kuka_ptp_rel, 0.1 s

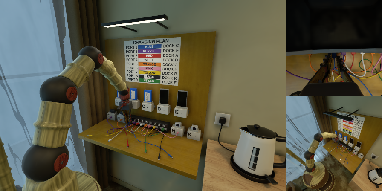R joints -10 23 26 79 -3 41 12, 712 107 50, 19 0 -98, -1 -100 0, 15. Torso joints 98. Base. Camera -181 -457 552, 87 42 -26, 43 -90 0

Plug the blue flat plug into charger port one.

PTP_REL {A1 0.05, A2 0.21, A3 -0.12, A4 -0.28, A5 0.03, A6 0.19, A7 -0.07}
GRIP(0.0)
